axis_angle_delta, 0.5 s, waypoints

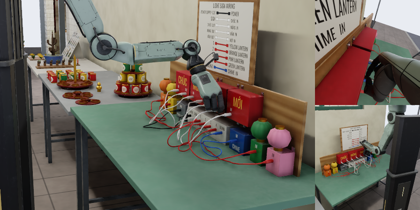R 692 41 131, 25 24 -94, 26 -95 -17, 0, tips 17 44 129, 25 68 133, 8 54 76, -14 52 67. Base. Camera 432 -1599 546, 2 97 -23, 100 -1 2

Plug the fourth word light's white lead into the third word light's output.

position: -3.7 -1.4 2.6; gripper: 1.0; thumb: 0.4 -0.8 0.0; index: -0.2 0.9 -0.2; middle: 0.0 -0.1 1.2; ring: 0.0 -0.3 1.0
base: 0.0 0.0 0.0
